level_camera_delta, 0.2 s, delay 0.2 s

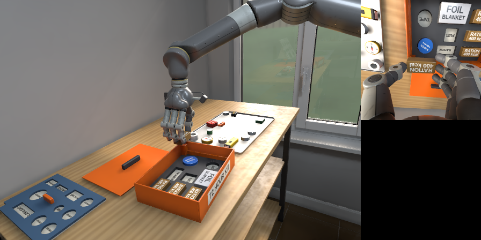R -26 355 810, -4 100 -1, -49 -3 -87, 72, tips 0 -48 176, 30 44 178, 0 48 178, -30 43 178. Base. Camera 484, -3 35 94, 100 9 0

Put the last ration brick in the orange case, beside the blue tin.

R473499419498499501485t500501500i500500500m500496500r500500500
